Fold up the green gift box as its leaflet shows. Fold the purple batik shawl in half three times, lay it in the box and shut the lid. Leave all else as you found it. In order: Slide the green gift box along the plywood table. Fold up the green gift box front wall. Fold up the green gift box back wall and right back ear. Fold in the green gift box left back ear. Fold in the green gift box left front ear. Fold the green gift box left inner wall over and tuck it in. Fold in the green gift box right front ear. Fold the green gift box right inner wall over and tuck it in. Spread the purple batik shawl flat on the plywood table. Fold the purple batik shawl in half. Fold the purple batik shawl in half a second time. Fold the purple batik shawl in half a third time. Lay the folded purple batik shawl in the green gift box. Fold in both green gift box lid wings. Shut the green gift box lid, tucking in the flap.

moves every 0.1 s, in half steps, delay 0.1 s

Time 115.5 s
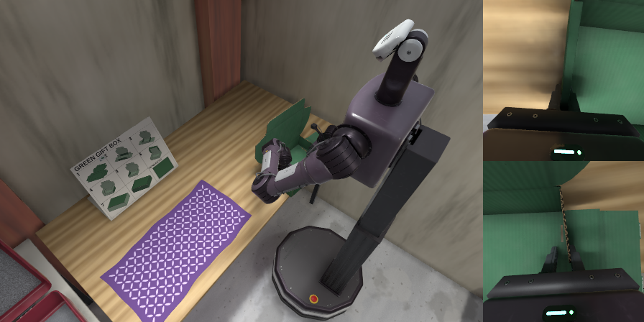C551 R598826528472592528570500571037e677741460 L551825474499600500573501569009e526735406

R466492476498506498500
R462486477497502496500
R462484477495500497500
R463488479
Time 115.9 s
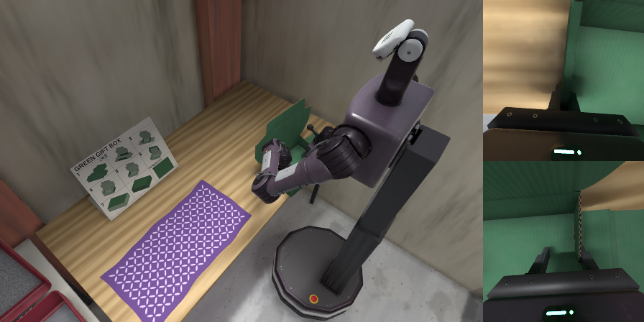C551 R592823524474592528572500569055e675742460 L551825474499600500573501569009e526735406

R459492481498500498500
R456496488
R454498492
R453500498
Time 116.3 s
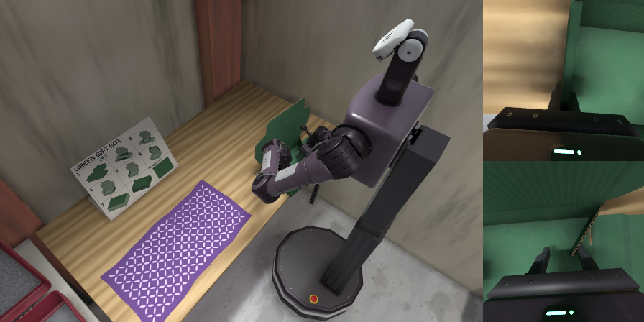C551 R583821520475593526572500569055e672745463 L551825474499600500573501569009e526735406

R454504504
R463504507
R473502508
R484502504
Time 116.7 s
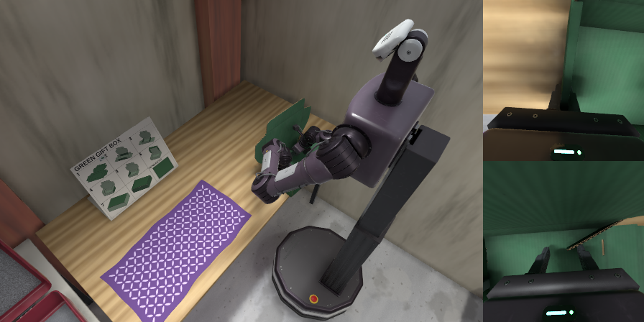C551 R574820520475593526572500569055e665748467 L551825474499600500573501569009e526735406

hold
R498504500
L494526497
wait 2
R498504502
R496506503
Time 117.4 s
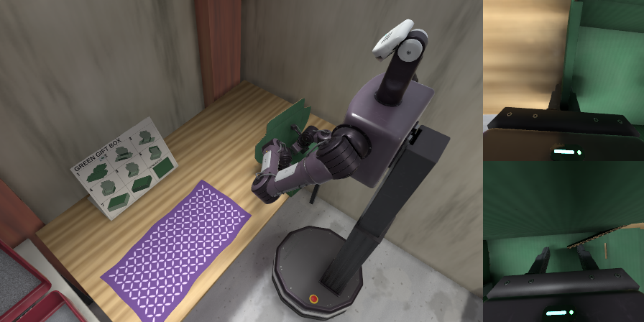C551 R572820520475593526572500569055e664748468 L551825474499600500573501569009e526735406

hold
hold
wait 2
Re509500521
Re517498534
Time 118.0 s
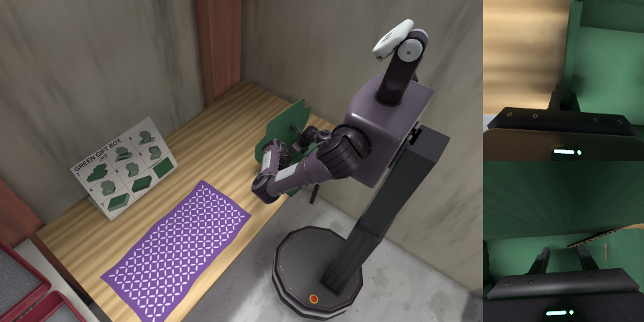C551 R572821520475593526572500569055e664748470 L551825474499600500573501569009e526735406

R503496504
R506484499e516496514
R514470498e525492509
R528458498500500498500e532488496
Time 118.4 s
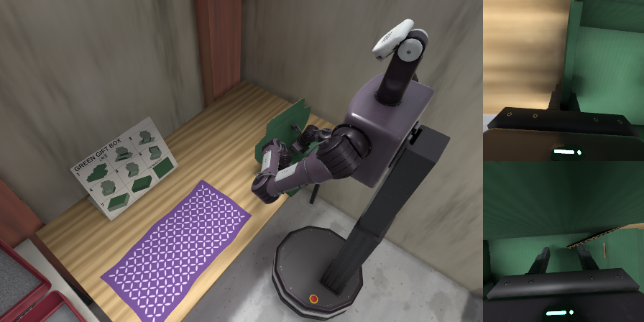C551 R573818520475593526572500569054e669747474 L551825474499600500573501569009e526735406

R542456496497502496500
R552464497
R559474500497500496500
R563482501497500496500
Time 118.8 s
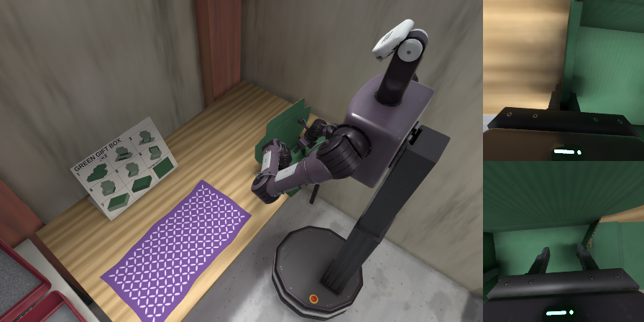C551 R582809520476594525573500568054e676744470 L551825474499600500573501569009e526735406

R565488503495500497500
R563490505
R563494505497500496500
R565496505497500496500
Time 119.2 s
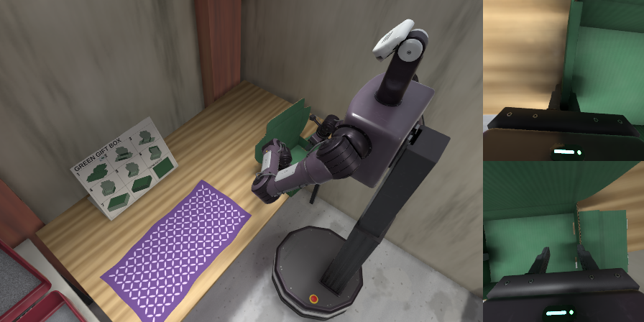C551 R596805520478595523573500569054e681738457 L551825474499600500573501569009e526735406

R567498503497500496500
R568502499497500496500
R568504495495500497500
R568504493495500495500e480482458
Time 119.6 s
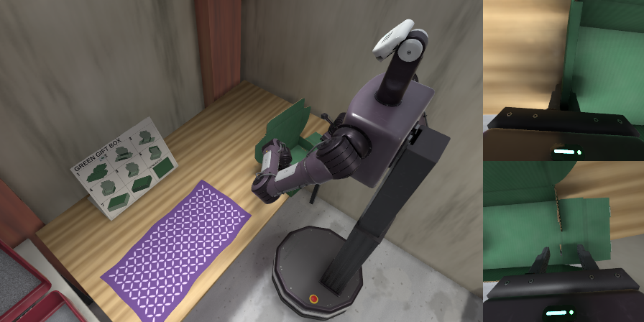C551 R611804520480596521572500569054e678733442 L551825474499600500573501569009e526735406

R565504491495500495500e497484476
R567506489495500495500e508486487
R567508485493502495500e515486494
R564508483493500495500
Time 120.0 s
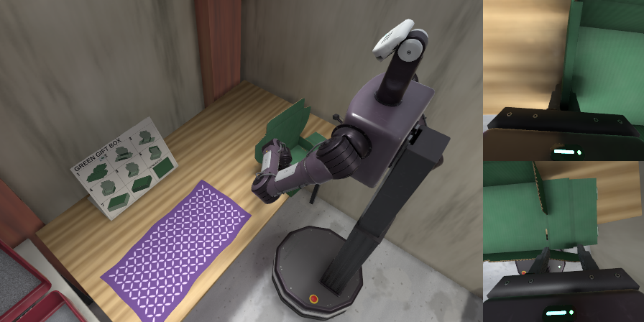C551 R627804518484597518572499569054e676729435 L551825474499600500572501569009e526735406

R560516480493500493500
R555530476493500493500
R544544484493500493500
R529554502491500491500
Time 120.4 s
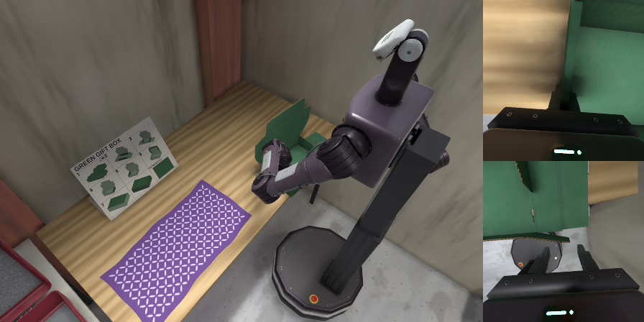C551 R641808513488598513572500569054e679725433 L551825474499600500572501569009e526735406

R507552523491500491500
R492538544493500493500
R477522554495500495500
R463512554495500497500
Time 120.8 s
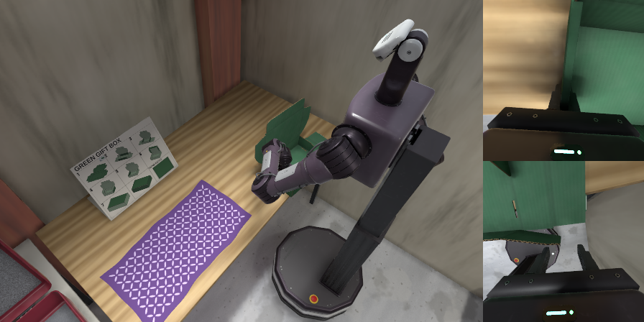C551 R643818519494600506572500569054e677735444 L551825474499600500572501569009e526735406

R454506549497500496500
R447504542497500496500
R440504533497500496500e458530534
R434504521497502496500
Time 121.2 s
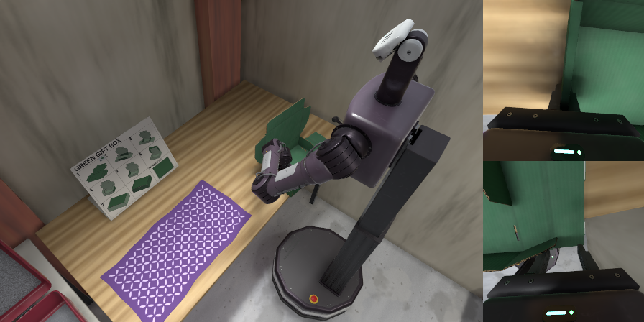C551 R635819528496600504572500569055e670742452 L551825474499600500572501569009e526735406

R432504505497502496500
R434504493497500496500
R438504478497500496500
R443504466497500496500
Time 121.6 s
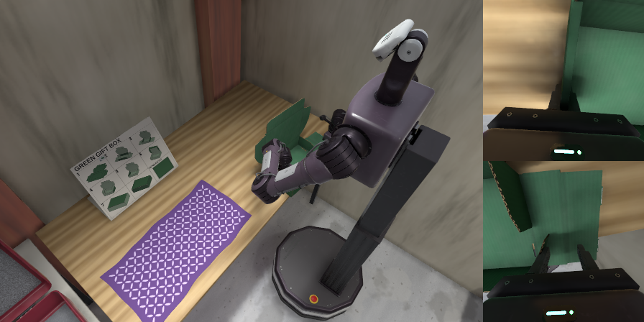C551 R620819530498600502572500569054e664746457 L551825474499600500572501569009e526735406

R449504455497500496500
R458504447
R467502440
R479502436
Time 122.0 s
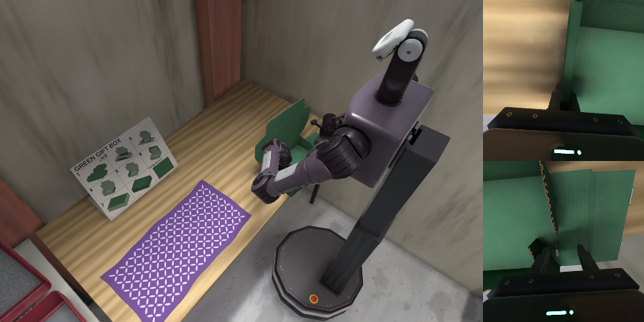C551 R610819520501600500573499569054e669745460 L551825474499600500572501569009e526735406

R491504439
R502504453
R504502471
R502502488
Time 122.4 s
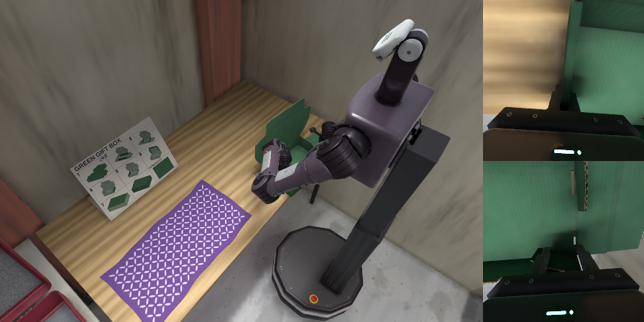C551 R608819506500600501573499569054e679740461 L551825474499600500572501569009e526735406

hold
hold
hold
hold
Re499502506
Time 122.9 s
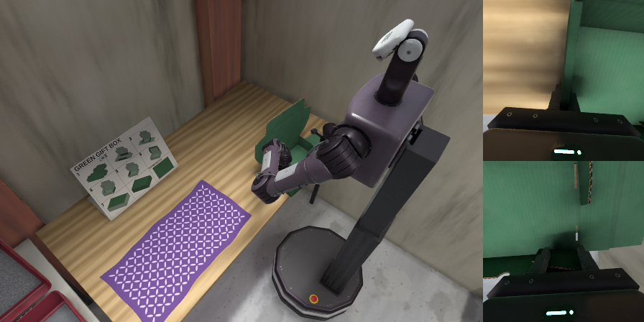C551 R608819505500600500573500569055e680740461 L551825474499600500572501569009e526735406

Re503504522
Re507504533
R498504500e505504538
Re506502542
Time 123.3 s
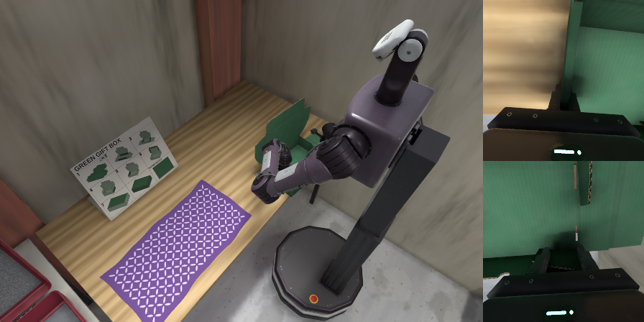C551 R608819506500600501573499569055e681741465 L551825474499600500572501569009e526735406

Re506502546
Re507500550
Re506498556
Re507494564
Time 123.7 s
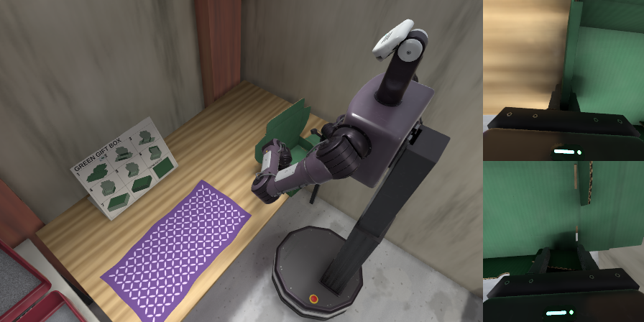C551 R608819506500600501573499569054e683740479 L551825474499600500572501569009e526735406

Re506490570
Re504486572
Re502482574
Re501478577
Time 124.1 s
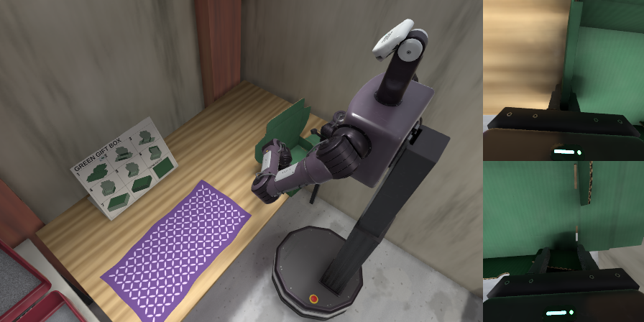C551 R608819506500600501573499569054e684737495 L551825474499600500572501569009e526735406

Re496474575
Re492472574
Re490472570
Re487470564
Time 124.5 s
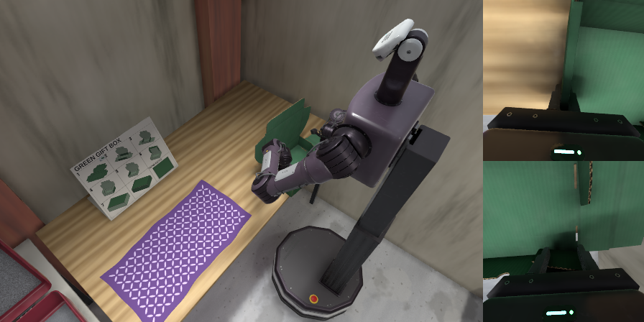C551 R608819506500600501573499569055e682731511 L551825474499600500572501569009e526735406

R503500495e492474546
R511494490498500500500
R512484488 L493522495
R512472488498500502500 L495516495
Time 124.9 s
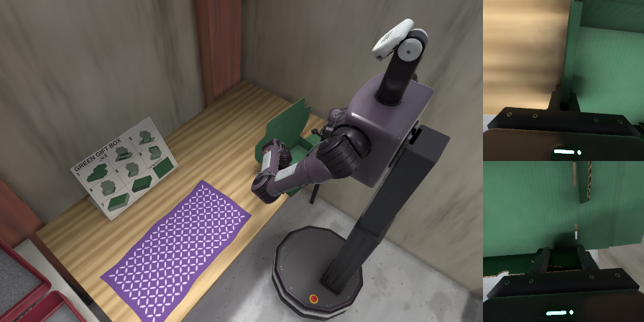C551 R609818505500600500573500568055e682727517 L551825474499600500572501569009e526735406

R511464490496498503500 L495510493
R508460497495498505500 L497506492
R506460503489500510500 L499500494
R507462509486500514500 L501496496
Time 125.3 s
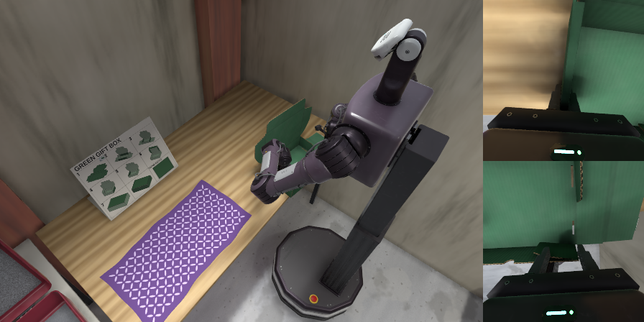C551 R611810504498600498573503569054e685723519 L550825473499600500573501569009e525735405

R508468511484500516500 L497494494
R508476511484500518500 L493498491500502500500
R507486509484502518500 L484502484500504500500
R511496507485504520500 L477502479500506500500
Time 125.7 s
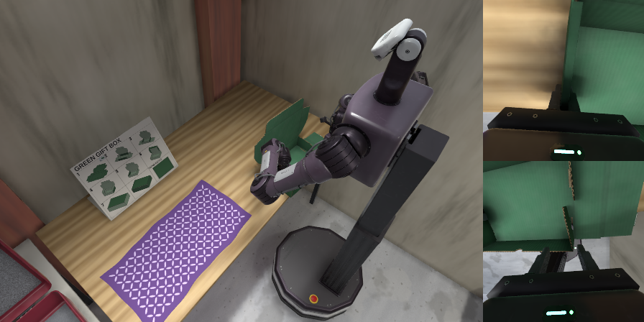C551 R613803506486598486572520567054e692709525 L549824472499600499572501569009e525735404

R516502502485508520500 L474500475500508500500
R522502499486512518500 L474500475498508500500
R526502496488516518500 L475502477498506500500
R525504492488516518500 L475502477500506500500
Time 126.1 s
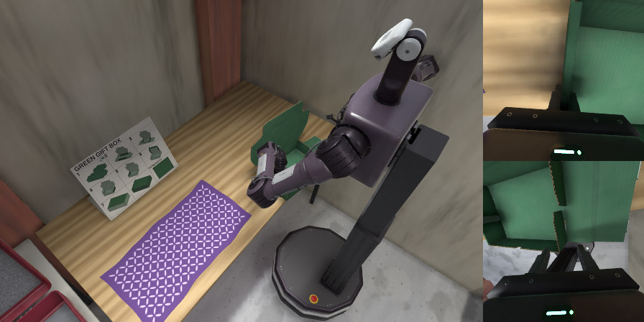C551 R617802507469592476571539558054e694687532 L543824467499600499576502565009e521732399

R527504490488516518500 L474502475500508502500
R527502490488518518500e466460531 L474502475500508502500
R527504494488516518500e491484507 L474502475500506500500
R528506498489512520500e506498497 L477502477498506500500e494492489
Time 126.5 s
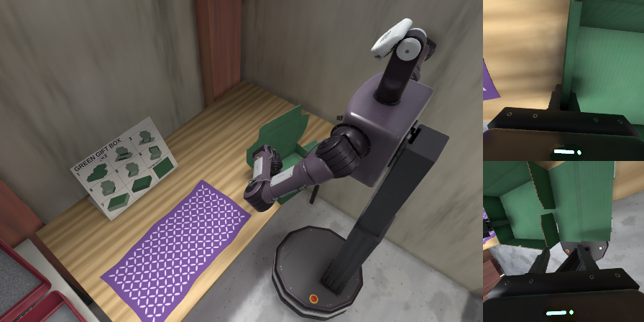C551 R622802506456586472572552546054e687677539 L538824463498600499579502561009e519730394

R527510502487508522500e514514488 L477502479498506500500e484492484
R519518509489506522500 L475502477500508500500
R516528510491502519500 L473502478500508500500
R517534506490500517500 L477502477498506500500
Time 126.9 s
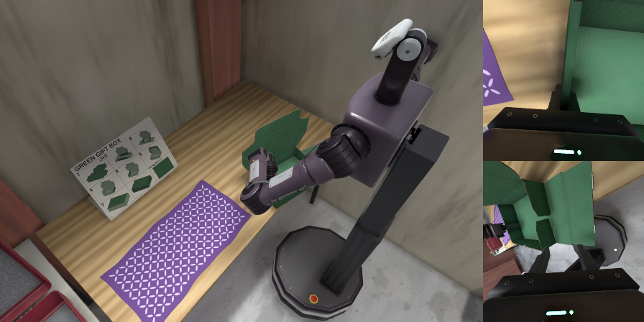C551 R627804507442575468566567536054e690680536 L532824458498600499582502557009e516728390

R513536508492500515500 L476502475498506500500
R513538508494500513500 L477500477500508500500
R509534507495500511500 L477502481500506500500
R505526505495500507500 L484502484500504500500
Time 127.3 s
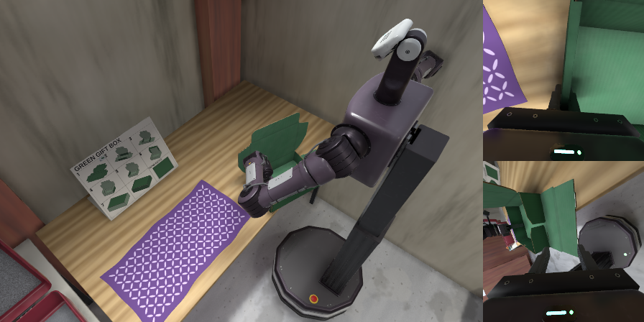C551 R630812509433565463557576531054e697691528 L527824453499600499585502552009e514725386

R503516504499500504500 L490502489
R502506500500500502500
R502502498
hold
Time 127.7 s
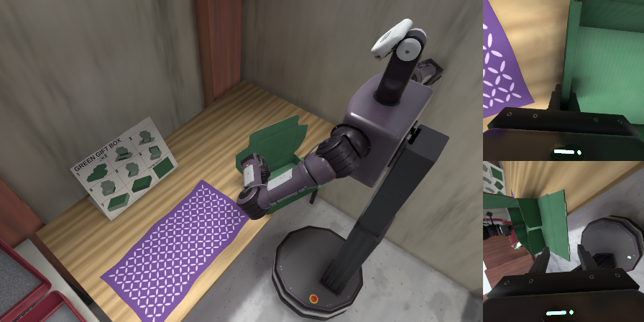C551 R631815510431561462554579529054e698697525 L525824451499600499586501550009e513724384

hold
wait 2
R503500495 L501502494
hold
hold
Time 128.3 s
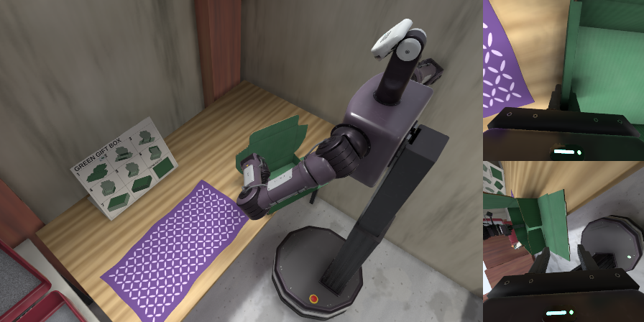C551 R631815510431561462554579529054e698696525 L525824451499600499586501551009e513724384

hold
R500510498500498500500
R500520498500498502500 L502504498500502502500
R500532498498498502500 L502508498
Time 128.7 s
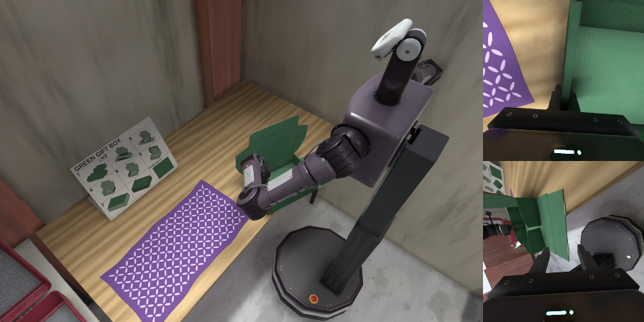C551 R631817510431561461553579530054e698699524 L525824451498600499586502550009e513724383

R500540498498498502500 L502510498
R496544501499498504500 L500512498
R496544501 L499512496
R494544501498498502500 L499512496
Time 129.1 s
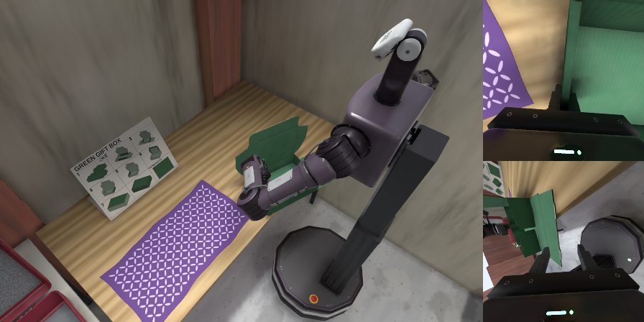C551 R631825510430559460551581529054e697707521 L525825451499600500587501550009e514724383

R494544501498498502500 L499514496
R492542499
R489542495500500502500
R483536490
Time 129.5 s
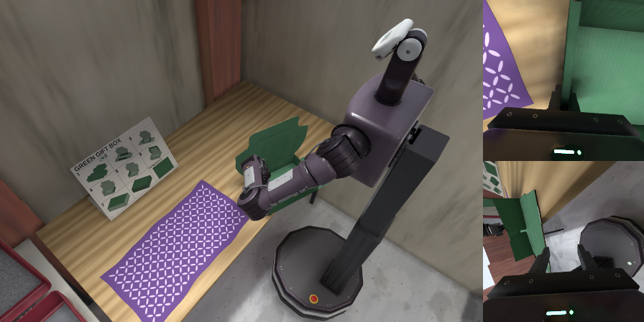C551 R629834510429557458549582529054e692717518 L525825451499600500587501550009e514724383

R478530485498500502500
R471518480497500505500
R465504481497500506500
R469486482495500509500
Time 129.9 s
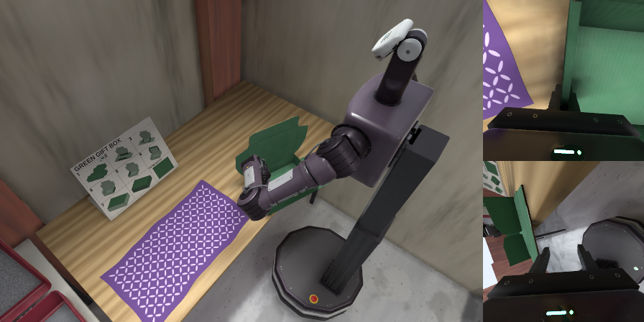C551 R623839506427554457546584527054e687725516 L525825451499600500587501550009e514724383

R476470485493500511500
R480464487493500511500
R474464485495500511500
R467466480495500509500
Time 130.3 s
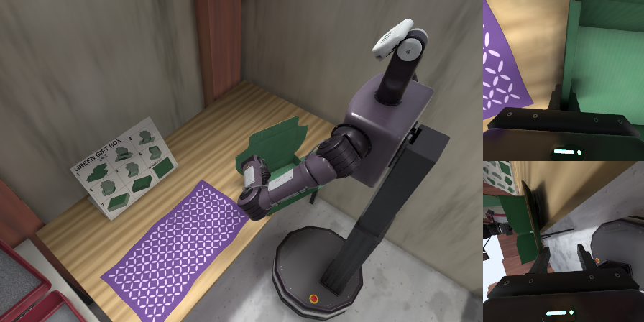C551 R619833504423546455540589523054e687724515 L525825451499600500587501550009e514724383

R462470477495500509500
R456478474495500509500
R447484469495498509500
R438488464495498509500
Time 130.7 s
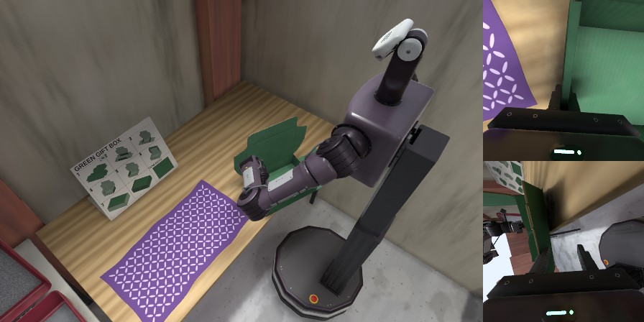C551 R615827501421540454534592520053e689722515 L523825450499600500587501550009e513724383

R441494466495500507500
R458494474
R462492477
R467482480500500500500
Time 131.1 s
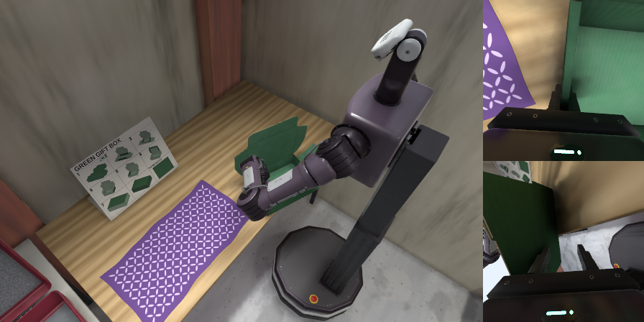C551 R603825495419534452530594517054e687726513 L524825450499600500587501550009e513724383

R476472485
R480466489
R484462490
R482464488
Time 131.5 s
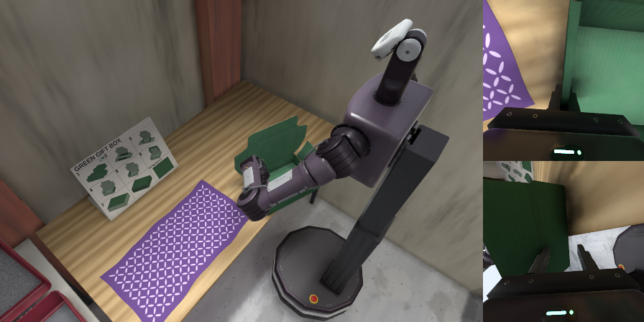C551 R598818492419535452530594517054e689724513 L524825451500600501587500550009e513724383

R476468485
R471472484500500500500
R469480482502500498500
R473488483505500493500e501494506 L499514494496500503500
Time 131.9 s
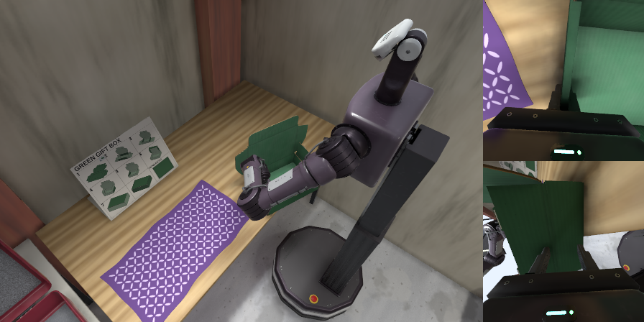C551 R593811489419535452531594518054e692721513 L525826451499600500587501550009e513724383

R482492486507500491500
R491496491
hold
R495502497
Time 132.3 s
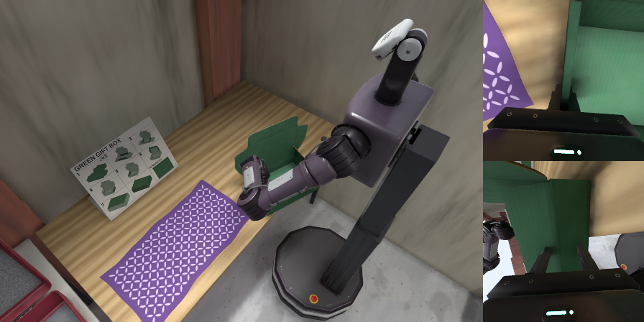C551 R590810487421541454535591521054e692720514 L525826451500600501587500549009e513724383

hold
hold
hold
R491502495503500494500
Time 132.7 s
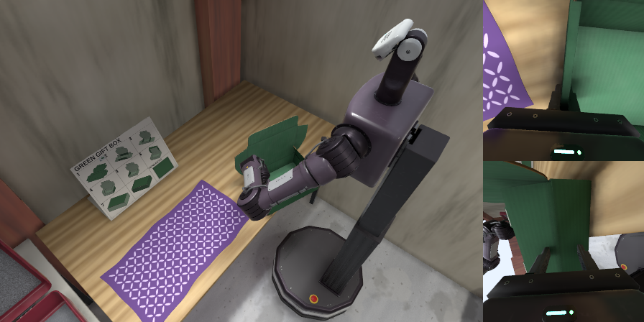C551 R590810487421540454535591521054e692720514 L525826451500600501587500549009e513724383

R489502493506500487500
R484502490511500480500
R480504489515500476500
R480504489515498474500
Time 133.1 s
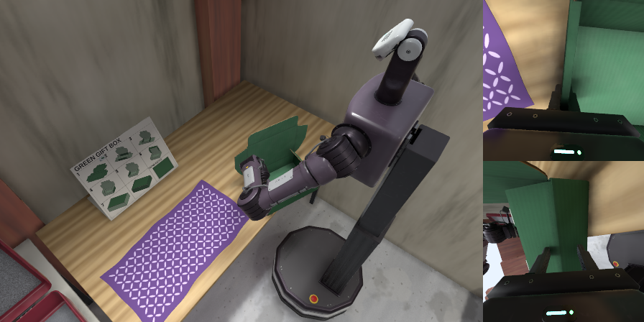C551 R589810486426552457545585526054e693719515 L524826451500600500587500550009e513724383

R484506490515498474500
R489510491515500474500
R491510493517500473500
R491510495516500471500
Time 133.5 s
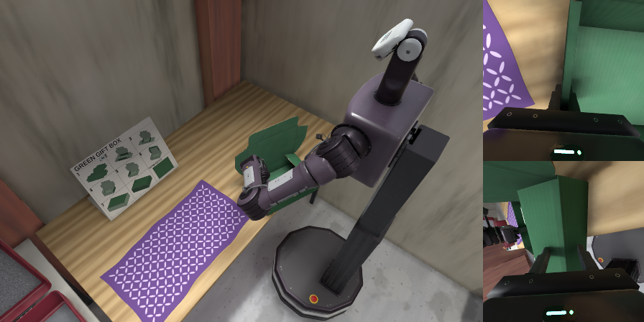C551 R586811485438570464560572535054e691719517 L524826451499600500587501550009e513724384

R493512495514500472500
R494514497516500471500
R496514499516498471500
R498512498516498471500
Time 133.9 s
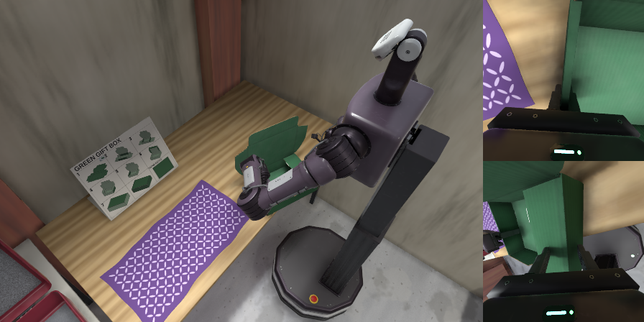C551 R585812484454585473573553543054e687724516 L524826451499600500587501550009e513724384

R498514500516500471500
R498514500516500471500
R498514500516500471500
R498514500516500471500
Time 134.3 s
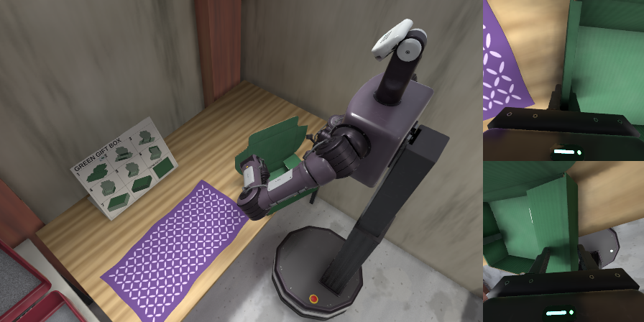C551 R584814484472595484582532548054e679731515 L524826451499600500587501550009e513724384

R500516502516500471500
R501518504516500471500e430542473
R501522504515500474500e429540469
R503528506511500480500e448528475
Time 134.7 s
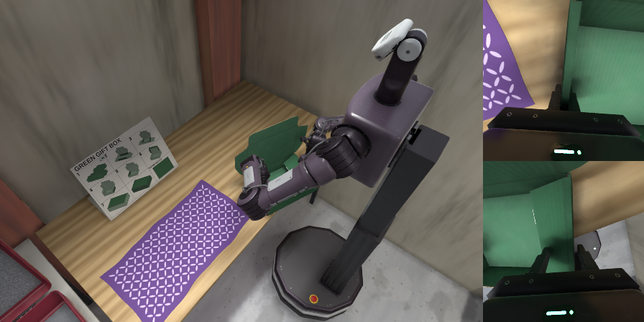C551 R583816485494600496586507551054e662742508 L524826451499600500587501550009e513724384

R507534507508500487500e470512490
R512536511505500491500
R512534511
R511528509
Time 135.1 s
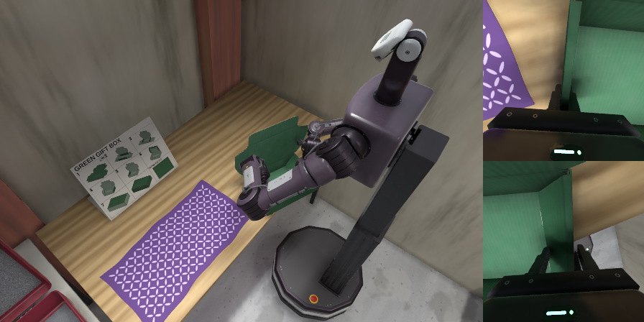C551 R584822486499600500586501551055e659744507 L524826451499600500587501550009e513724384

R511522507
hold
hold
hold
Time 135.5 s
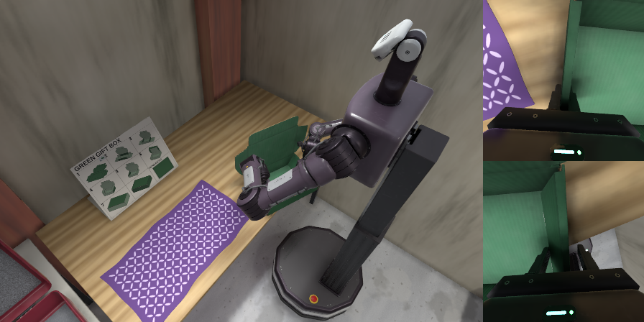C551 R585825487500600500586500551055e660743509 L524826451499600500587501550009e513724384

R504504501500500500460
R504504501500500500460
R504504499500500498460
hold
hold
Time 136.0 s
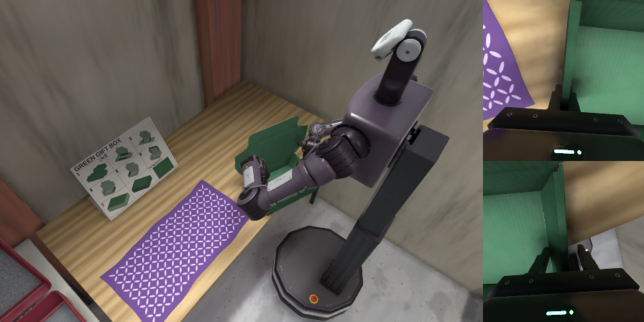C551 R586825487500600500586500551055e660743509 L524826451499600500587501550009e513724384

R502502500500500500460
R505502503502500500467
R506504503
hold
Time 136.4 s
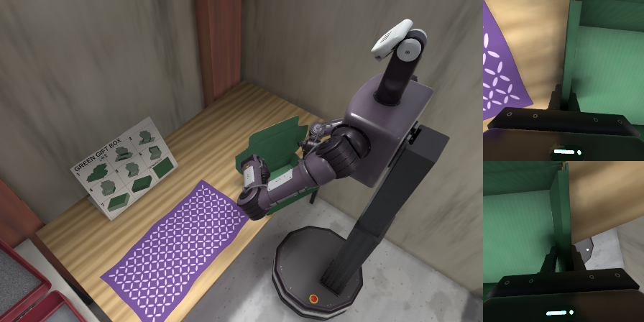C551 R586825487498600499586502550023e661742510 L525826451499600500587501550009e514725384

hold
R504506501
R504506501
R504506501
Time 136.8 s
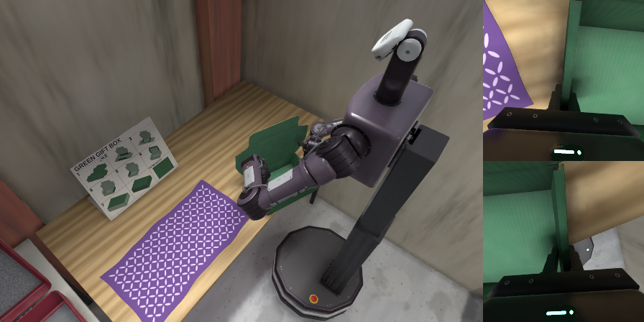C551 R586825487498600499586502550019e661742510 L525826451499600500587501550009e514725384

R504506501
R504506501
R504506501
R502508502
